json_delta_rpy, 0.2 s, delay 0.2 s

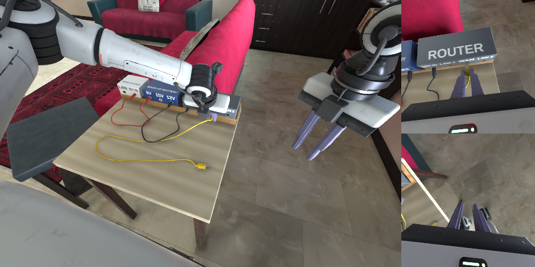R 460 -120 158, 0 0 -100, -58 -81 1, 29. L 594 161 54, 50 2 -86, 4 -100 0, 14. Base. Camera 143 29 483, 62 24 -75, 37 -93 0

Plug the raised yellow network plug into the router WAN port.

{"left": {"position": {"x": 5.3, "y": 0.1, "z": 0.4}, "grip": 0.00}}
